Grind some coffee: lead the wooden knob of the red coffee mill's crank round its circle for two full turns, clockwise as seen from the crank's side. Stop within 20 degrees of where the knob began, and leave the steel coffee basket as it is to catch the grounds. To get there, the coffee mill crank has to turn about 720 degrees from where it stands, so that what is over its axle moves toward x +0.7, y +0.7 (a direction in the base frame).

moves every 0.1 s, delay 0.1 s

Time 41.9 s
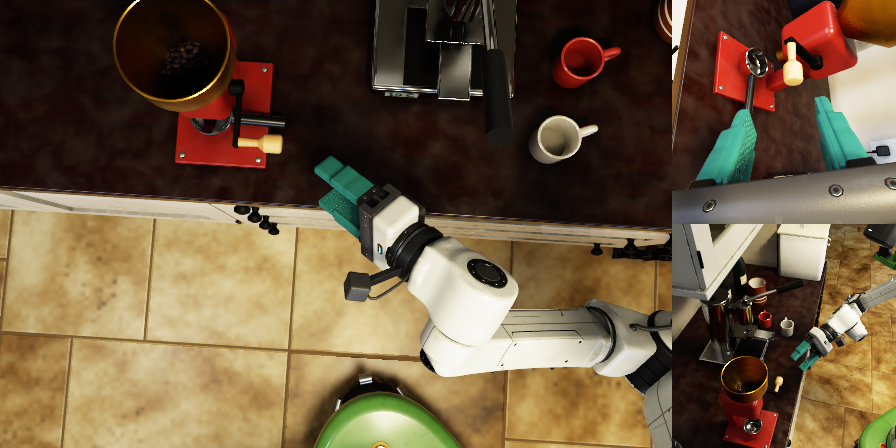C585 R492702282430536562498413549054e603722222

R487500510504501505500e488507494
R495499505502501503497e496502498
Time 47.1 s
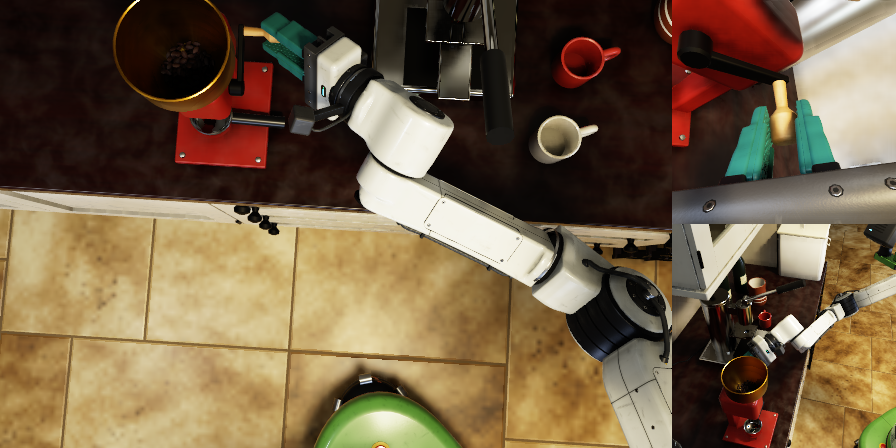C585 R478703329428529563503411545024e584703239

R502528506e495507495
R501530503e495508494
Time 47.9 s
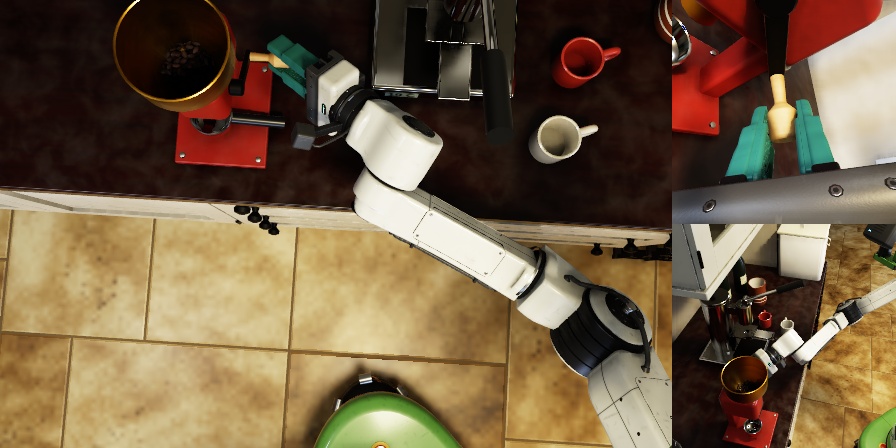C585 R478721326429530564504411546023e582714230

R497513456
R497500454e510521478
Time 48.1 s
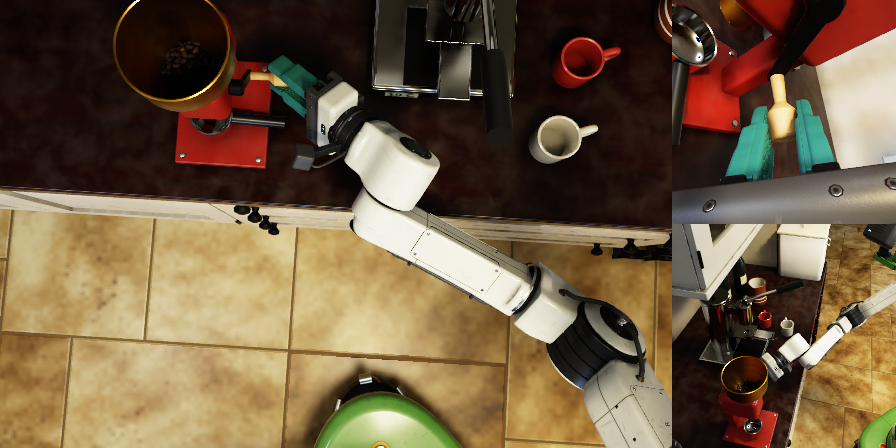C585 R478724319430530565504411546024e583720224

R497489455e510516483
R497481461e508511487
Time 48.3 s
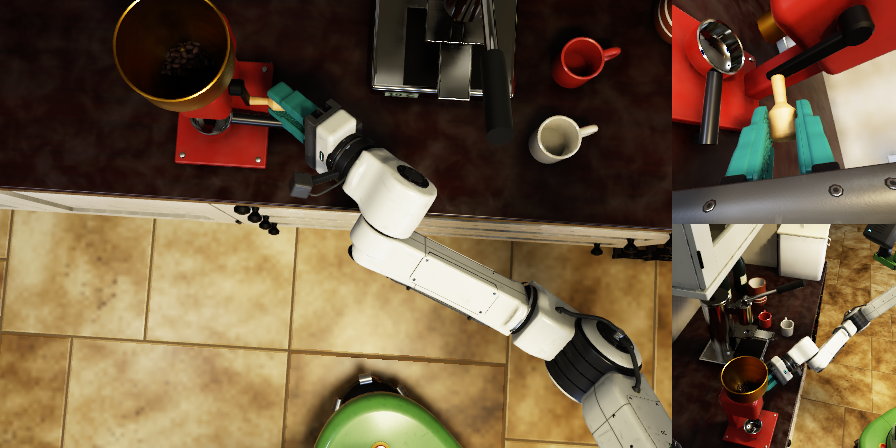C585 R477724310430532565503412546024e585723221

R497471466e506507492
R498467474
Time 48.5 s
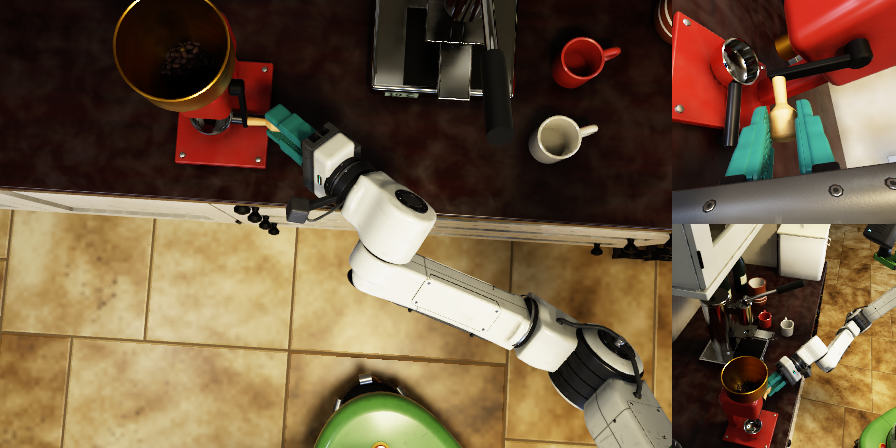C585 R477721302430532564502412547024e586725219

R498464481
R499464488
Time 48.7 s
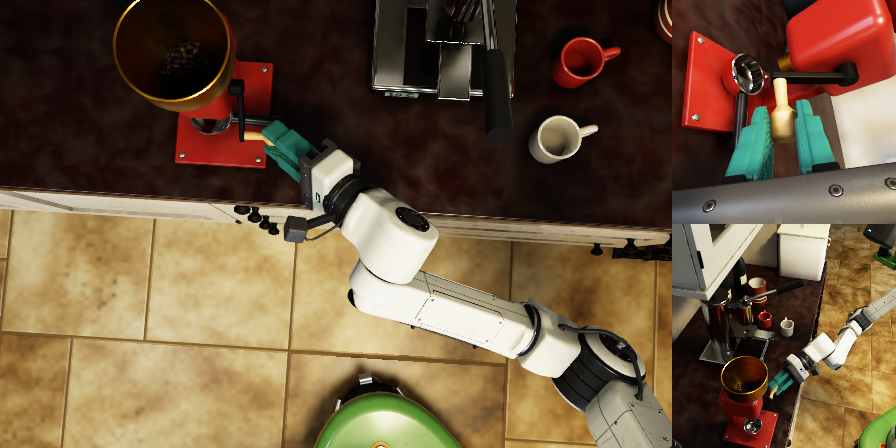C585 R477716297430534563501412548024e586724219

R499462492
R500465500e499490511
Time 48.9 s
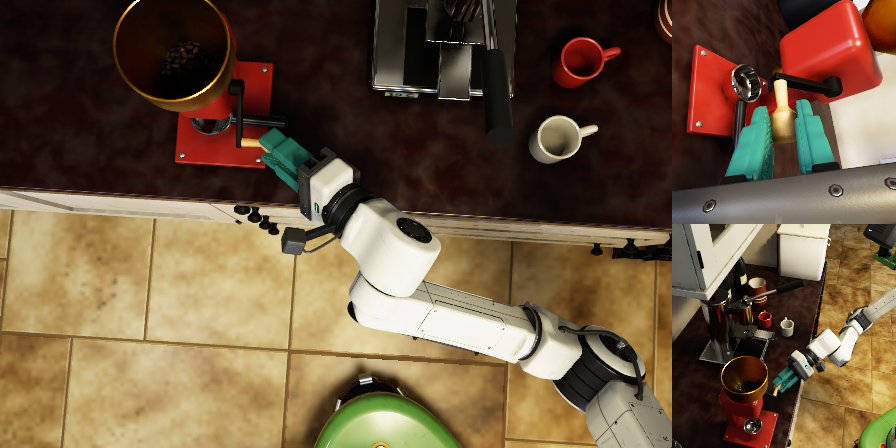C585 R476710294430534563501412548024e586723221

R500464505e499487514
R501466512e498485516
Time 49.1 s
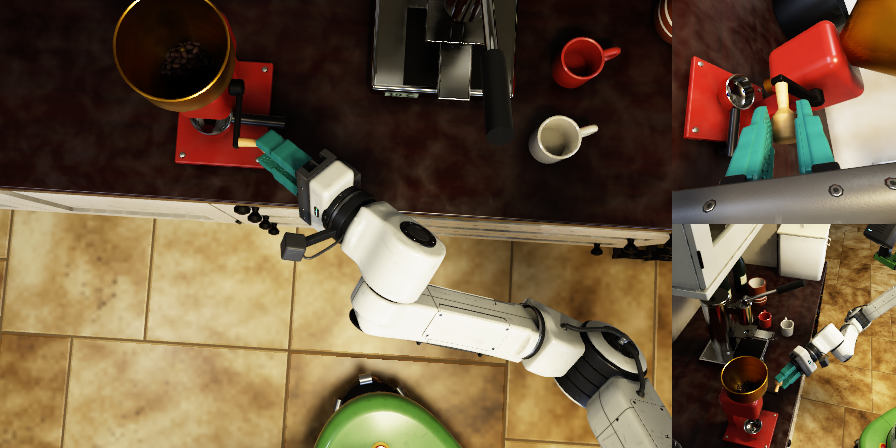C585 R476704293429534562501413549023e585721224

R501466519e498483518
R502470527e498479521
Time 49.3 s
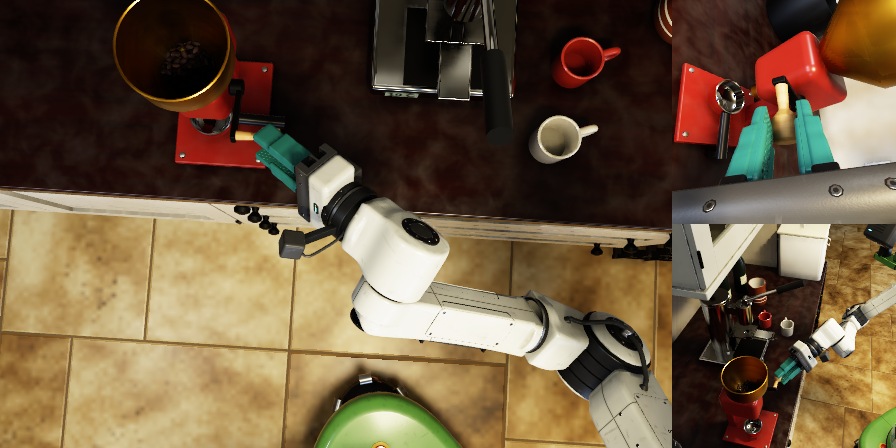C585 R476697294429532562502412548023e585717227

R502475536e498477521
R503483543e498477519
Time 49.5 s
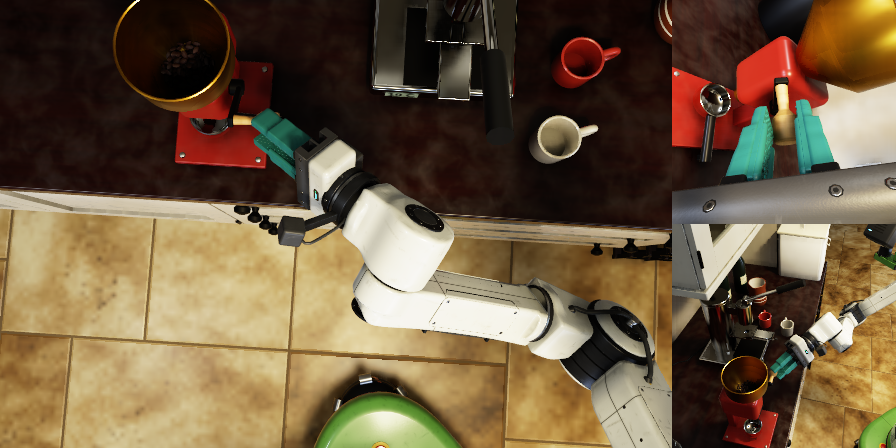C585 R477691300429532562502412547023e585712232

R503491547e498478517
R503503547e498483513
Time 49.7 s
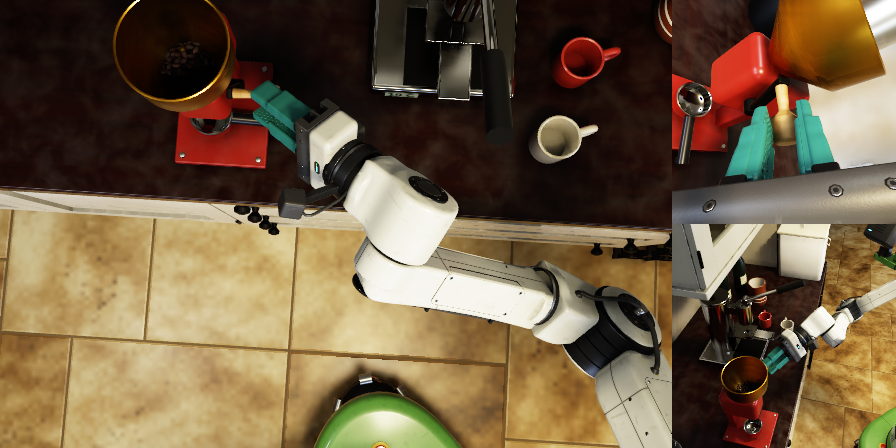C585 R477688308428531562502412547024e585707236

R503512544e496489508
R503519537e495494504
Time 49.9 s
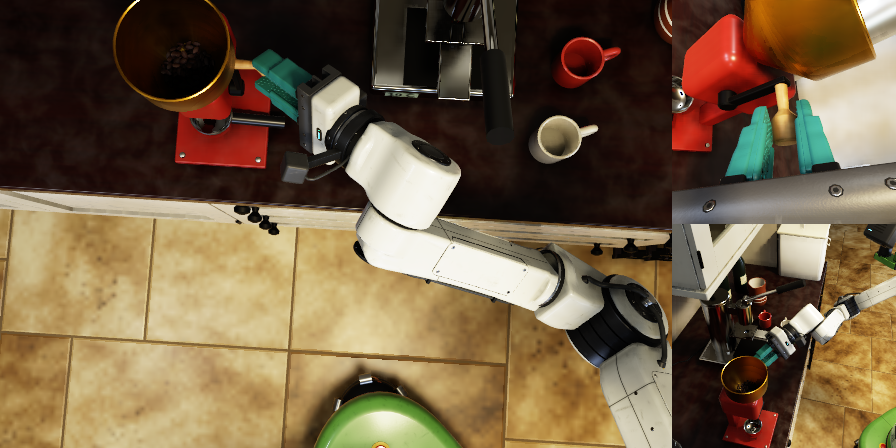C585 R477689317428531562502412547024e585704238

R503523531e494497501
R502525524e494498500
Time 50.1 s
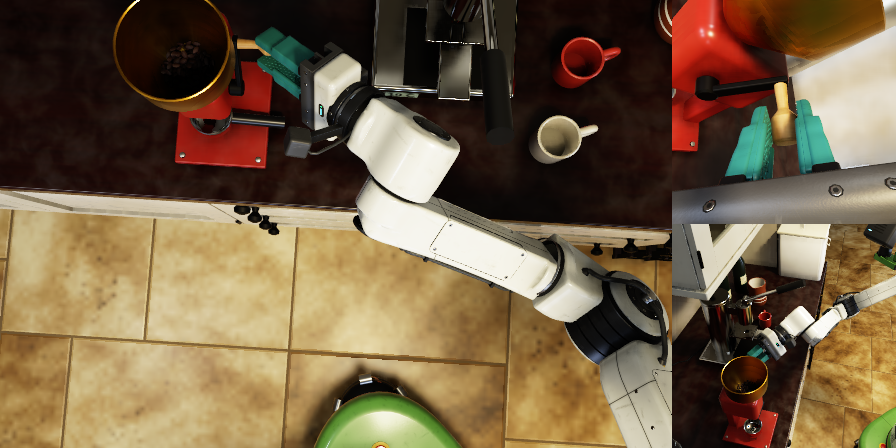C585 R478693323428530562503411546024e584704238

R502525520e494501499
R502525516e494502498
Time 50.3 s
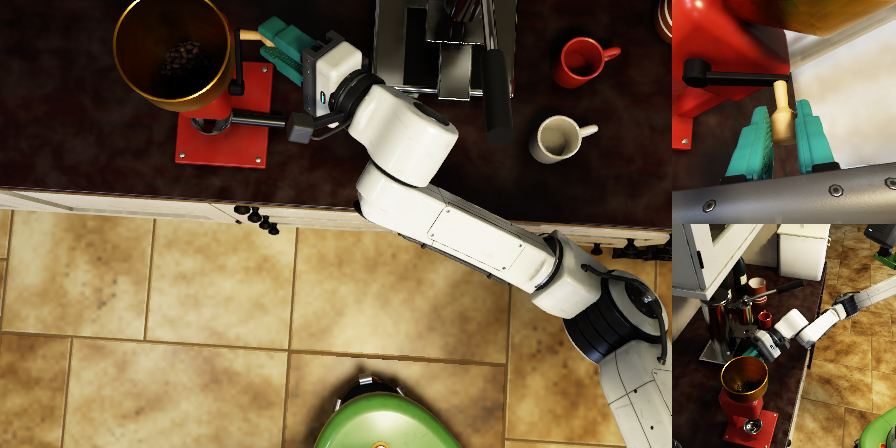C585 R478697327428529563503411545024e583704238

R502526513e495501499
R501528510e496501498
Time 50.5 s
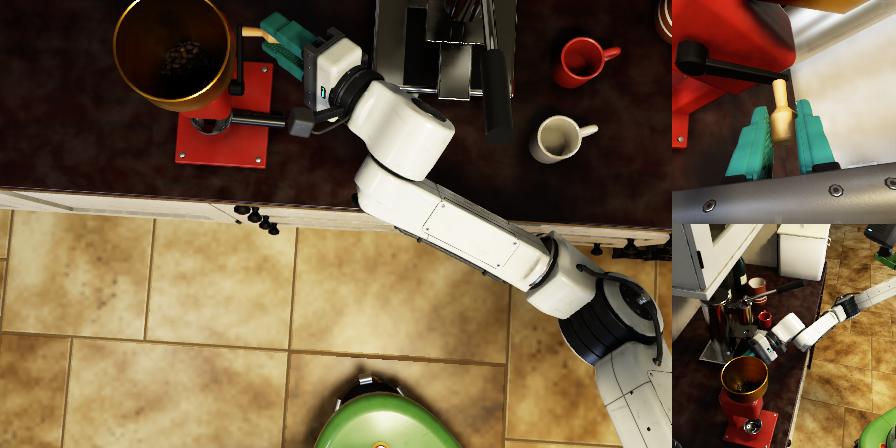C585 R478701329428529563504411545024e582704238

R501528508
R501527505
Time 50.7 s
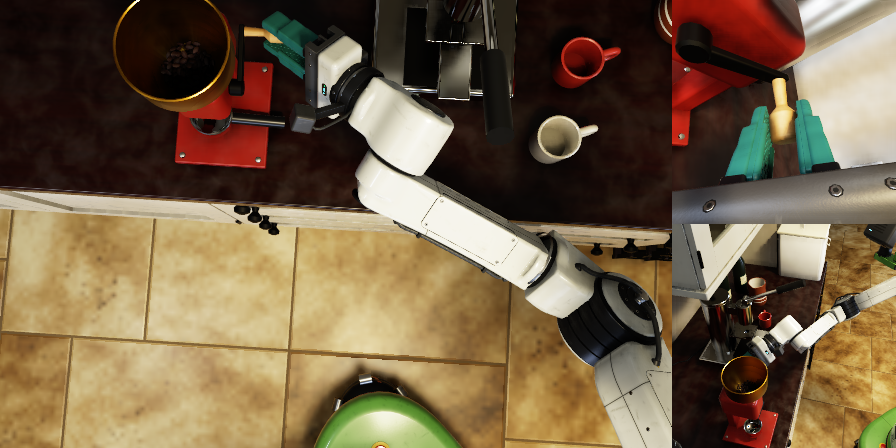C585 R478705330428529563504411545024e582705237

R501527502
R500532498
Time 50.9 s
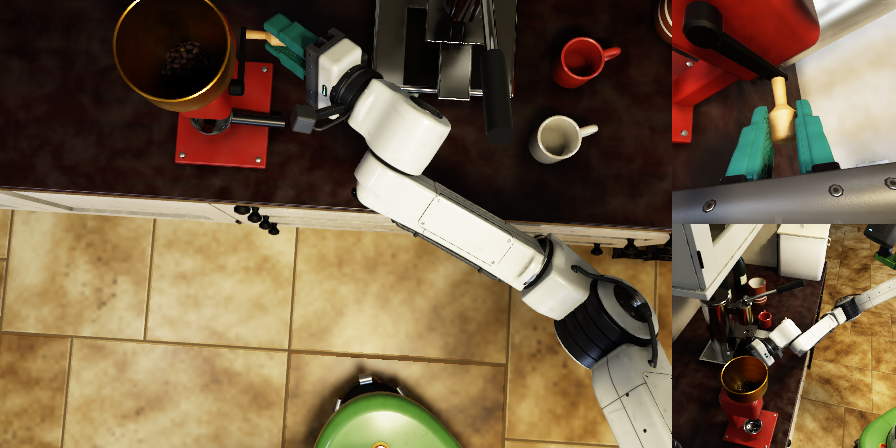C585 R478708331428529563504411545024e581706236

R500531494
R500530487
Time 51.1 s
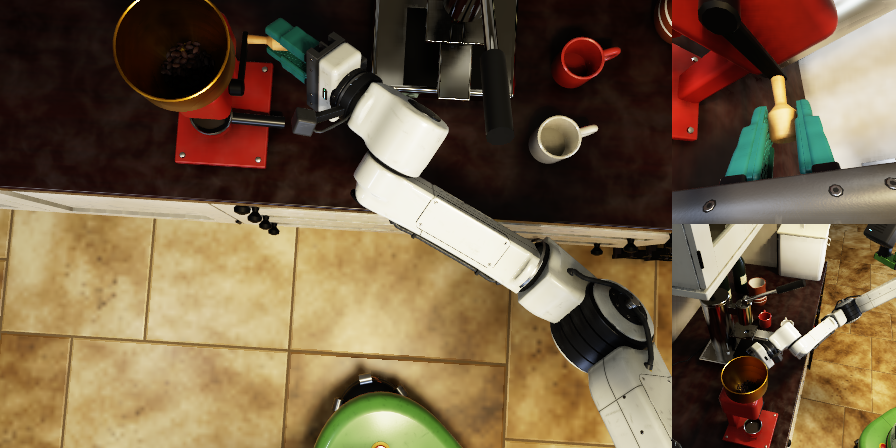C585 R478713330429529564504411545023e580709234

R499529480
R498527471
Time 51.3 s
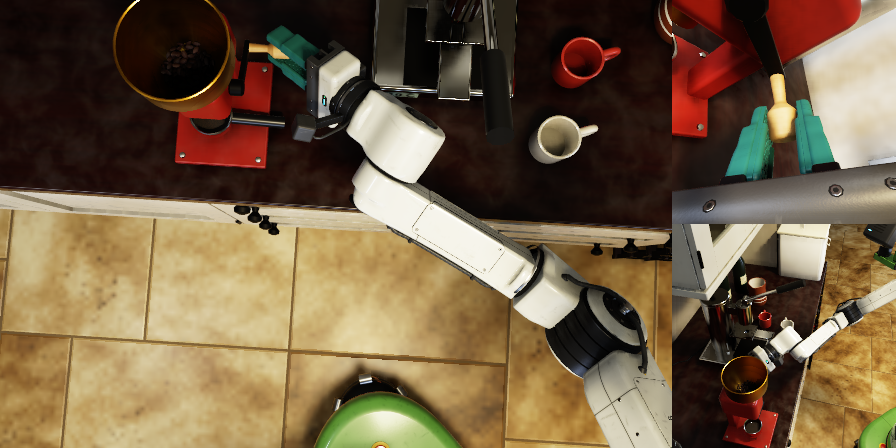C585 R478718328429530564504411546023e580712231

R498523464
R497515457e509526475
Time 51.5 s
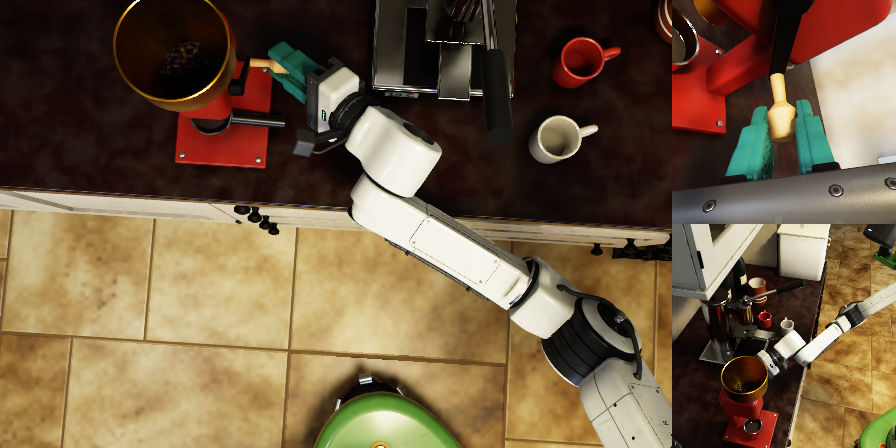C585 R478722323430530565504411545023e580718226

R497505454e510522477
R496492455e508518480
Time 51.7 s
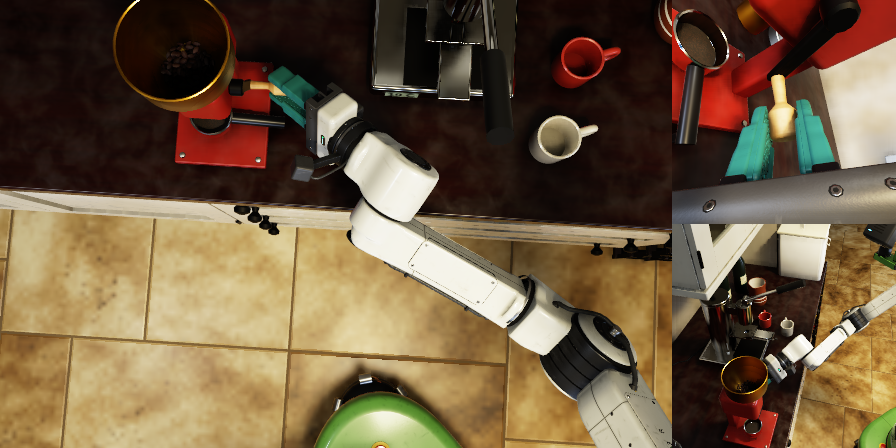C585 R478724315430530565504411545024e582723221

R497482459e506513485
R498469465e504508490
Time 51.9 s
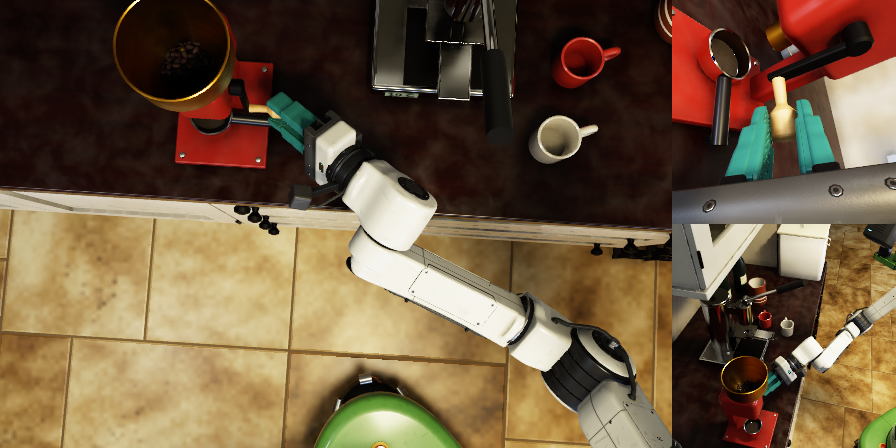C585 R477723306430532564502412547024e583725218

R498464473e502504495
R499463483e500502498
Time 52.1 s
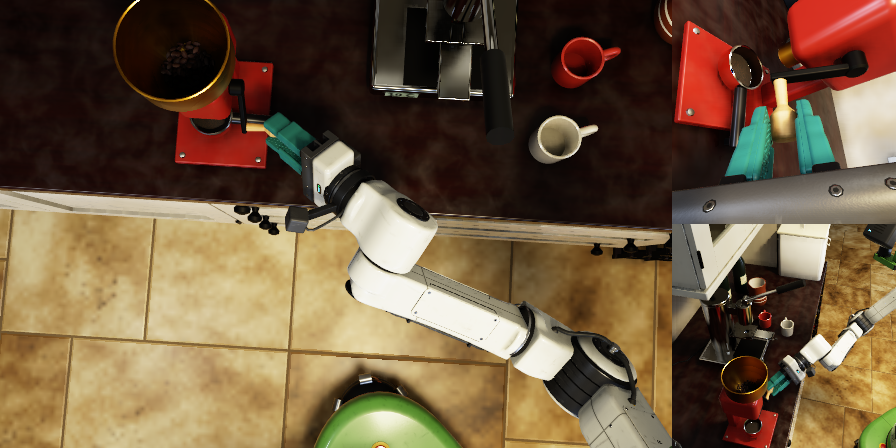C585 R477718299430535562500413549024e584726217

R500463490e500497503
R499468497e499494506
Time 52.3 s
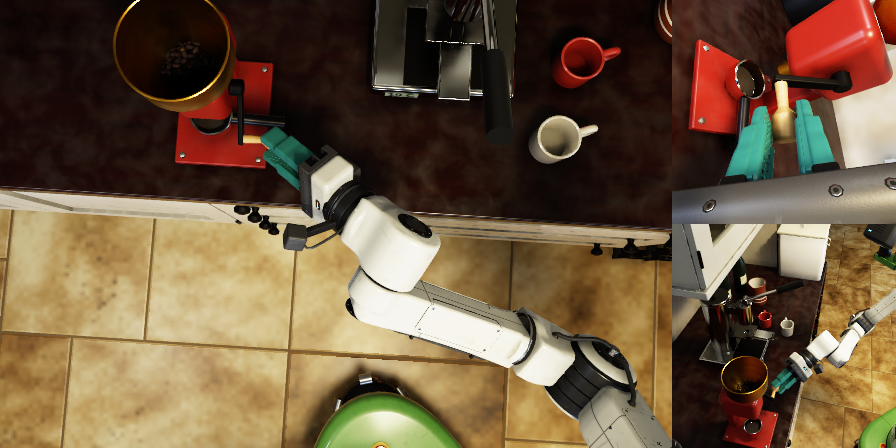C585 R476713294430534562501413549023e584726217

R499474503e499494507
R500479505
